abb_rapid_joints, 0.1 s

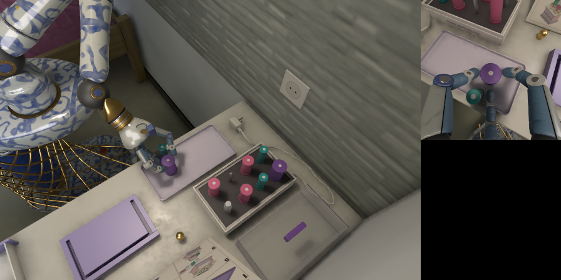R joints -30 58 -75 137 128 50 24, 455 -263 61, 54 -39 -75, -81 -48 -33, 49, tips 0 -32 147, 29 16 147, -28 16 147. Torso joints 447. Base. Camera 543 -632 749, 6 52 -85, 99 -13 0
MoveAbsJ [-29.6,58.5,-74.8,137.3,128.4,49.6,24.5], vmax, fine, tool0;
g_MoveTo 49.1;
Set_thumb [0.0,-32.1,146.5];
Set_index [28.8,16.4,146.6];
Set_middle [-28.0,16.0,146.8];
Set_torso [447.4];
Set_base [0.0,0.0,0.0];

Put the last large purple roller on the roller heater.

MoveAbsJ [-29.1,59.4,-73.9,137.3,129.7,50.0,24.0], vmax, fine, tool0;
g_MoveTo 40.3;
Set_thumb [0.0,-27.7,146.5];
Set_index [24.4,14.0,146.6];
Set_middle [-23.7,13.6,146.8];
Set_base [0.0,-0.2,0.0];
